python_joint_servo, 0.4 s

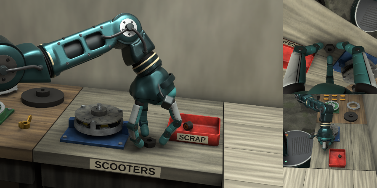R joints 63 40 65 -27 -76 -136, 290 -519 21, 0 0 -100, 30 96 0, 43, tips 0 -30 152, 26 15 153, -26 15 152. Torso joints 643. Base. Camera -639 -407 489, 93 -9 -37, -8 -100 5
arm.servo_j([1.101, 0.693, 1.143, -0.476, -1.324, -2.373])
arm.gripper.move(0.043)
arm.move_thumb(0.000, -0.030, 0.152)
arm.move_index(0.026, 0.015, 0.153)
arm.move_middle(-0.026, 0.015, 0.152)
torso.move(0.643)
base.move(0.000, 0.000, 0.000)

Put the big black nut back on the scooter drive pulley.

arm.servo_j([1.099, 0.691, 1.122, -0.479, -1.303, -2.361])
arm.gripper.move(0.032)
arm.move_thumb(0.000, -0.022, 0.152)
arm.move_index(0.018, 0.011, 0.153)
arm.move_middle(-0.019, 0.011, 0.152)
